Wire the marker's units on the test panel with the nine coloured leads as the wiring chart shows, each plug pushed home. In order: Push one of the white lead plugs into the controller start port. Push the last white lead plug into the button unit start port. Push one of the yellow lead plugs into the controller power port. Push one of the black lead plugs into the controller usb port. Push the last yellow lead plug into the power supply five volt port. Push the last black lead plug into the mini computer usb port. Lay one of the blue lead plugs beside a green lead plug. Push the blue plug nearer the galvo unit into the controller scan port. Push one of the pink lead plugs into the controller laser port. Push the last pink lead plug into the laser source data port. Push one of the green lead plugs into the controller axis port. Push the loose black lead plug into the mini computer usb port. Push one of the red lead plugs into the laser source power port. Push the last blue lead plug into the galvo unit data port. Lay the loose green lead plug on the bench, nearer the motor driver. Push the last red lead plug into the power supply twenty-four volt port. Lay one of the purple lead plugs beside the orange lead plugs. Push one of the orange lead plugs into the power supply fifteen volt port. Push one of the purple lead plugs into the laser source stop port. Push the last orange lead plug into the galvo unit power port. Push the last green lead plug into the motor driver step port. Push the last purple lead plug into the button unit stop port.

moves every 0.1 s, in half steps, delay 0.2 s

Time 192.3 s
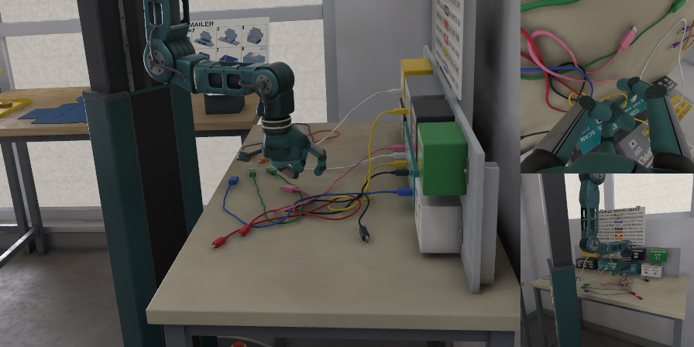C519 R515623593531577556537436567037t500530607i522513652m478513652e449559607

R493494535500436500500
R493494535500436500500
R493494535500438500500
R494494537500440500500
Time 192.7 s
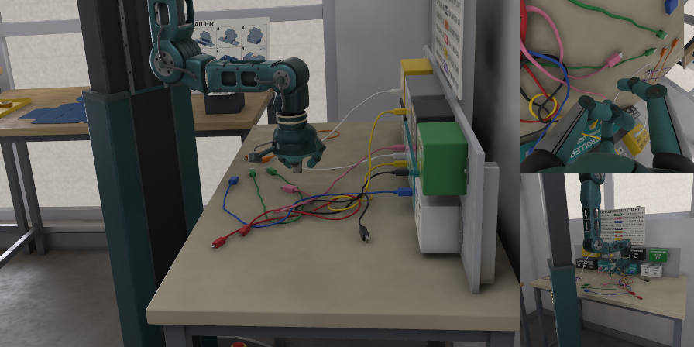C519 R512622600502577564502436577037t500529607i522513652m478513652e453560605

R494496531502450499500
R497496523502462499500
R497498514500476500500
R499498507500488500500
